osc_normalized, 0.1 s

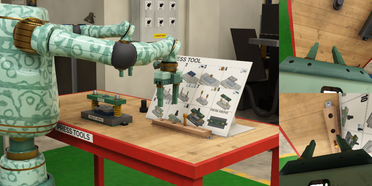R 552 -174 112, -2 1 -100, 86 51 -1, 70. L 483 301 159, 0 0 -100, -86 -51 0, 46. Base. Camera 87 -1723 439, 22 96 -18, 97 -22 0

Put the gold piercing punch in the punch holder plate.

[0.101, -0.054, -0.009, 0.000, 0.000, 0.000, -0.27, 0.000, 0.000, 0.000, 0.000, 0.000, 0.000, 0.17, 0.000, 0.000, 0.000]
